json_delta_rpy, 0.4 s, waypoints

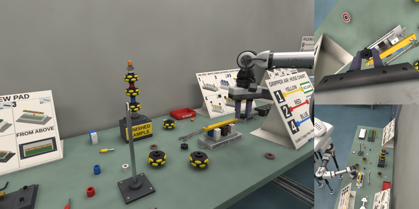R 640 -139 984, 1 -1 -100, 20 98 -1, 30. Base. Camera 82 354 1238, 93 -22 -28, -25 -97 -5

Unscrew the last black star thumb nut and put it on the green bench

{"arm": {"position": {"x": -83.4, "y": 26.7, "z": -19.2}, "rotation": {"roll": 0.3, "pitch": 0.4, "yaw": -20.5}, "grip": 0.01}, "base": {"forward": 0.0, "left": -0.1, "turn_left": 0.0}}
